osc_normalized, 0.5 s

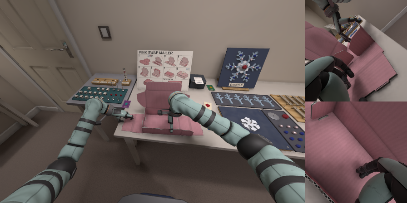R 488 -49 36, -45 -2 -89, 89 3 -45, 81, tips 13 -7 103, 18 88 104, 3 87 105. L 521 212 5, 6 -25 -97, -19 95 -26, 28, tips 13 -11 90, 13 -68 92, 5 -36 63. Base. Camera 175 10 535, 70 8 -70, 10 -99 -2

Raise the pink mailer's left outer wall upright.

[-0.001, 0.002, 0.001, 0.000, 0.000, 0.000, -0.99, 0.000, 0.000, 0.000, 0.000, 0.000, 0.000, 0.001, 0.017, -0.007, 0.004, -0.052, 0.032, 0.000, 0.000, 0.000, 0.30, 0.000, 0.000, 0.000, 0.000, 0.000, 0.000, 0.000, 0.000, 0.000, 0.000, 0.000, 0.000]
